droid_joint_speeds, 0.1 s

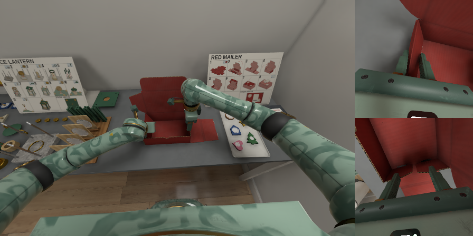R joints 65 20 -68 91 99 -120 14, 491 -76 83, 2 1 -100, 100 0 2, 65. L joints 44 34 -65 114 42 -99 98, 498 137 52, 60 0 -80, 1 -100 0, 25. Torso joints 295. Base. Head -3 53. Camera 155 -3 571, 60 -3 -80, -5 -100 0

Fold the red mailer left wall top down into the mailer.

[0.00, 0.00, 0.00, 0.02, 0.01, -0.01, 0.02, 0.40, -0.03, -0.06, -0.02, -0.11, 0.03, -0.26, 0.04, 0.83, 0.000, 0.000, 0.000, 0.00, 0.00, 0.00]
